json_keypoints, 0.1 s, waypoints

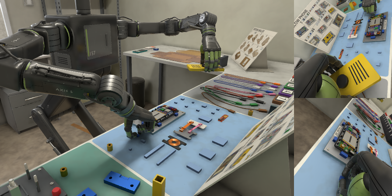R 461 -226 -1, 0 0 -100, 25 97 0, 0, tips 17 36 106, 18 58 108, 6 43 74, -10 41 66, -21 39 60. L 525 229 145, -2 -1 -100, -53 85 0, 67, tips 16 -7 124, 19 -90 125, 4 -90 125, -12 -90 122, -27 -85 109. Base. Camera 784 -699 388, -48 78 -40, 85 52 1
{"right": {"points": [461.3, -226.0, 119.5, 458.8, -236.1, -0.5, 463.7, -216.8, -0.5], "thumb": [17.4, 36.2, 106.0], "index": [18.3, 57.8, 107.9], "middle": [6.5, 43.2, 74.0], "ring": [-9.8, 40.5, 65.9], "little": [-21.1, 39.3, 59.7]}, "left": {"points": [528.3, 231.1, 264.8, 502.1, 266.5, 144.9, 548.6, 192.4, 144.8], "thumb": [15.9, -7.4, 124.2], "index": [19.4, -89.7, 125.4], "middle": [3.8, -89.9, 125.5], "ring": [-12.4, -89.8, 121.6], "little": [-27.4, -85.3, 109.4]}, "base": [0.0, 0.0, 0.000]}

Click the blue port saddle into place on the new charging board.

{"right": {"points": [461.2, -225.7, 120.1, 458.7, -235.9, 0.1, 463.6, -216.5, 0.1], "thumb": [18.3, 38.4, 104.0], "index": [19.4, 53.1, 105.9], "middle": [6.5, 43.2, 72.0], "ring": [-9.8, 40.5, 64.0], "little": [-21.1, 39.3, 57.7]}, "left": {"points": [528.8, 231.4, 264.7, 506.0, 260.7, 144.9, 545.0, 199.2, 144.5], "thumb": [17.9, -69.4, 100.2], "index": [19.3, -52.6, 119.5], "middle": [3.9, -69.2, 122.4], "ring": [-11.5, -80.3, 121.4]}, "base": [-0.3, 0.7, 0.000]}
